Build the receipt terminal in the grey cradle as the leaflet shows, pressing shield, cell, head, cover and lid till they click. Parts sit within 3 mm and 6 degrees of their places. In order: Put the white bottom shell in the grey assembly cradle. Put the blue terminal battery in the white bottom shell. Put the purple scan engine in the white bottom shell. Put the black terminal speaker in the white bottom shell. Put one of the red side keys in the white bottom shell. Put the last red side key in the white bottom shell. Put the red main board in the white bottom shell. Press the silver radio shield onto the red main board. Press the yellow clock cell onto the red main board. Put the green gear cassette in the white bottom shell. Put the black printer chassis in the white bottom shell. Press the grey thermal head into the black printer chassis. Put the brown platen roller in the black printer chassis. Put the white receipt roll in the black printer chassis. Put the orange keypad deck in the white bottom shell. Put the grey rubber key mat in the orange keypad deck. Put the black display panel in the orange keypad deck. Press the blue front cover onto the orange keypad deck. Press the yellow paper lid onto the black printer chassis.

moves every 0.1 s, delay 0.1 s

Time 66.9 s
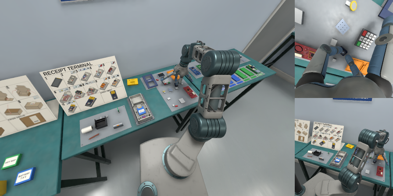C554 R559648403493600500497500600019t500481658i624500638m500519658r376500638e567558336

R499509500
hold
hold
Rt500505500m500494500
hold
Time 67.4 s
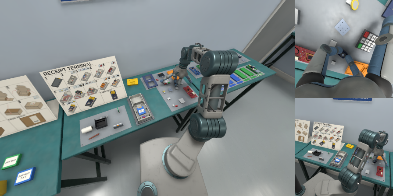C554 R559651403493600500496500600019t500482658i624500638m500519658r376500638e567559337

Rt500506500m500494500
Rt500501499m500498499
Rt500504498i498500502m500494497r502500502
Ri494500505r506500505
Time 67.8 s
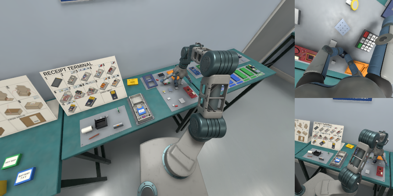C554 R559651404493600500496500600013t500484658i624500638m500516658r376500638e567559337

Rt500504498
Ri495500504r505500504
Ri494500504r505500504
hold
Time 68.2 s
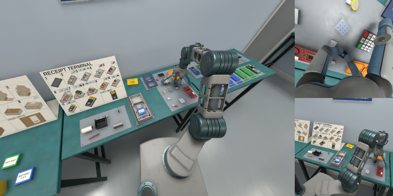C554 R559651404493600500496500600013t500484658i618500644m500516658r382500644e567559337

Ri496500503r504500503
R500501500
R500493500
R499484500
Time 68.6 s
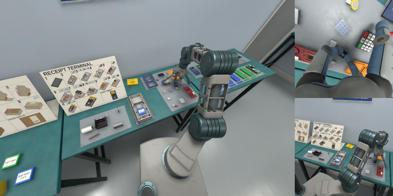C554 R559650403493600500496500600013t500484658i613500647m500516658r387500647e567559337

R498474499
R496469497500497499500
R485471488500488499500
R472477479500479499500
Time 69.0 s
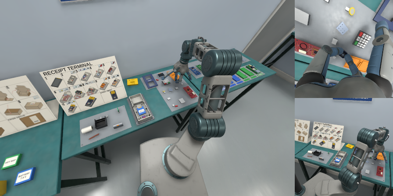C554 R558641403493600500494500600013t500484658i613500647m500516658r387500647e566556334

R463487473500473499500
R459496470500469499500
R458500469499468499500
R458500468499468499500
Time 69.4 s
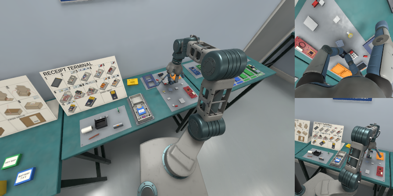C554 R541635390496600498452500588013t500484658i613500647m500516658r387500647e561551325

R458500469499469499500
R459500469499469500500
R458500469498468500500
R458500469498468500500
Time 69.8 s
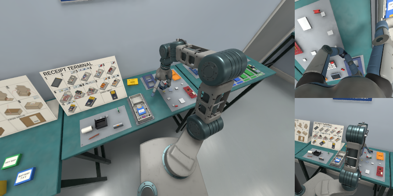C554 R524635377499600496417501556013t500484658i613500647m500516658r387500647e556549319

R458500469498469500500
R459500469498469500500
R458500469498469501500
R458500469497469501500
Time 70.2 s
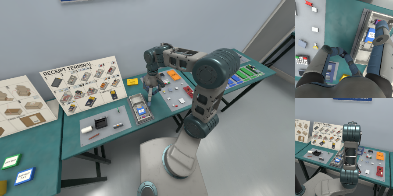C554 R506635363502600494401502512013t500484658i613500647m500516658r387500647e550548316

R459503469497469501500
R461507471497470501500
R471516478498478501500e482507505
R483523488499488501500
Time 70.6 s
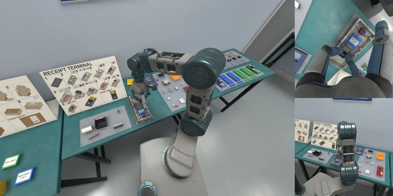C554 R489637351504599491405501468013t500484658i613500647m500516658r387500647e542548316

R494523495499495501500
R498518499
R500510500
hold
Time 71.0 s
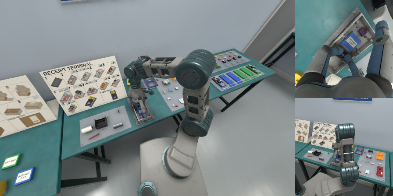C554 R486646348505599490408500461013t500484658i613500647m500516658r387500647e538551318

hold
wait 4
R500501501
R499503502
R499504502
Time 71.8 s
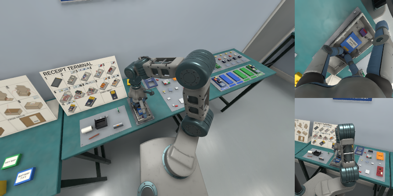C554 R486646348504599490408500461013t500484658i613500647m500516658r387500647e538551319

R500504501
R500504500
R500504500
R500504500
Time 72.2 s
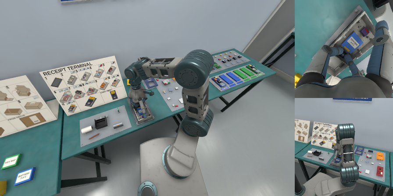C554 R486648349504599490408500461013t500484658i613500647m500516658r387500647e537551319

hold
R500500500
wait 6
Rt500502499i502500498m500497498r498500499
Rt500499499i507500495m500501499r493500495
Rt500496499i510500492m500504499r490500492
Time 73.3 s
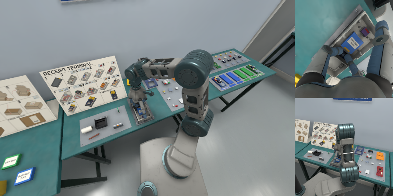C554 R486648349504599490408500461013t500484658i613500647m500516658r386500647e537551319

Ri509500493m500504500
Rt500496500m500504500r495500495
Rt500496501m500504501
hold
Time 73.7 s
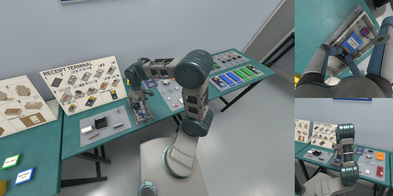C554 R486648349504599490408500461017t500482656i622500640m500518657r378500640e537551319

Rm500504501
hold
Rt500498501
R499499501t500500501m500499499
R500492501t500501500i498500502m500497499r503500502
R502484501t500502499i496500503r504500504
R517480500501501500500i495500504m500497499r506500505
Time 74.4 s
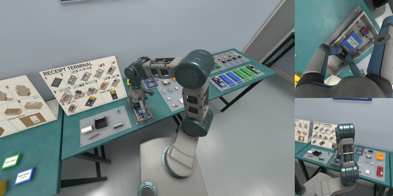C554 R486647349504599490408500461020t500480657i623500639m500519656r377500639e537551319

R533482501502502500500i495500504r507500505
R547489501502503501500t500499501i504500497m500501501r496500497
R552496502502503501500t500501500i501500499m500499500r498500498
R555499502502503500500t500499500i505500496m500502501r494500495
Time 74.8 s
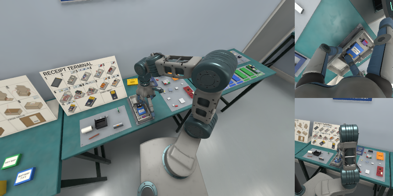C554 R501640350503600493407500464017t500481657i621500641m500517656r380500642e548548313

R555500502502503500500t500502499i499500501m500498499r501500500
R555500502502504500500t500499500i503500498m500501500r497500497
R555500502502504500500t500501500i499500501m500498500r501500501
R554500502502503500500t500498501i502500498m500502501r497500498
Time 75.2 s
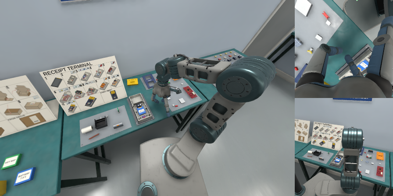C554 R524640350501600496405500469017t500481656i622500640m500517656r378500640e563546302

R554500502502503500500t500501500i499500500m500499500r501500502
R551502502502503500500t500499501i502500498m500501501r498500498
R545505502502503500500t500502499i498500502m500498499r501500501
R528510501t500502500i502500499m500499501r498500498
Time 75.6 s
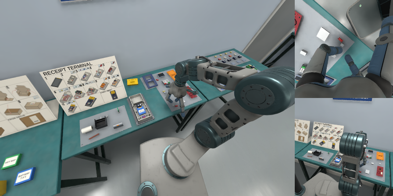C554 R544640351500600499404500473017t500481657i623500639m500517656r377500640e572545293

R512513500501501500500t500502499i499500500m500498499r500500499
R502510500i498500502m500498499r502500502
R500504500t500499500i501500499m500500501r499500499
Rt500501500i498500502m500498500r502500502
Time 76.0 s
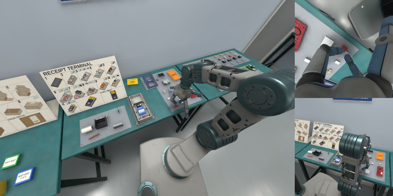C554 R552645352500600500403500474013t500483656i622500640m500515656r378500640e573545291

Ri497500503r504500503
Rm500498499
Rt500499501i503500497m500500501r497500497
Rt500501500i502500498m500498499r499500499
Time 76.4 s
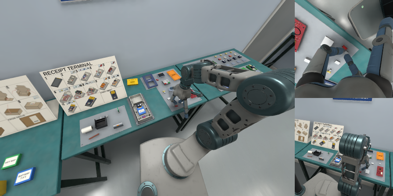C554 R552645352500600500403500474011t500484656i620500642m500513656r381500642e573545292

Rt500500501i504500497m500503501r496500497
hold
hold
R501505499
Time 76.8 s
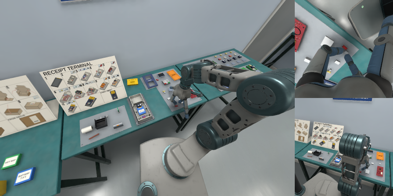C554 R552645352500600500403500474013t500484657i624500638m500515657r376500639e573545292

R501510497500499500500
R501513496
R500513497
R500511499
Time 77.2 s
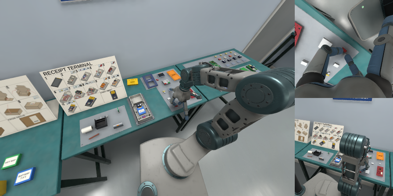C554 R552648351500600500404500474014t500484657i624500638m500516657r376500638e573545293

R500509500
hold
R501503500t500505500m500497501
hold
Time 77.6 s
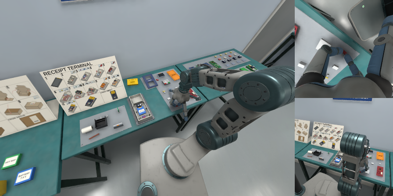C554 R552651351500600500404500473012t500484658i624500638m500515656r376500638e572546294

Rt500505500
Rt500505500m500497501
Rt500505500m500497501
Rt500505500m500497501
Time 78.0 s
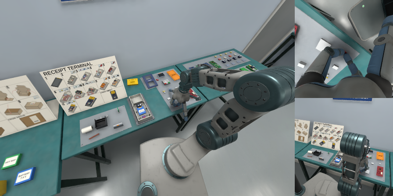C554 R552651351499600500404499473003t500490658i624500638m500511656r376500638e572545294

Rt500502499m500501500
Rt500504498i498500502m500499499r502500502
Rt500503498i497500503r503500503
Ri496500504r504500503
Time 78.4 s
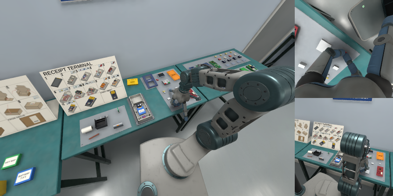C554 R552652351500600500404500474000t500492658i624500638m500509656r377500639e572546294

Rr503500503
R500500500i497500502r503500503
Rr505500504
Ri498500502m500498499r502500501
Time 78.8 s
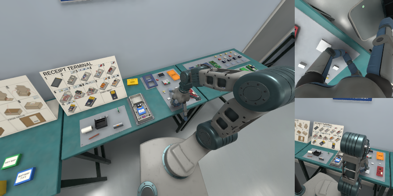C554 R553652351500600500404500474000t500493658i619500642m500509656r381500642e572546294

Ri495500504
Rr501500501
Rt500501499i498500501m500499500r500500501
Rt500496500i505500496m500504501r496500497
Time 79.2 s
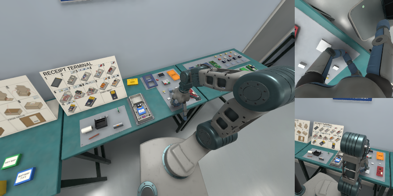C554 R552652351500600500404500474000t500493658i615500646m500509656r383500644e572546294

Rt500492500i509500492m500507501r493500494
Rt500493500i508500493
Rt500495500m500506502r496500496
Rm500506502
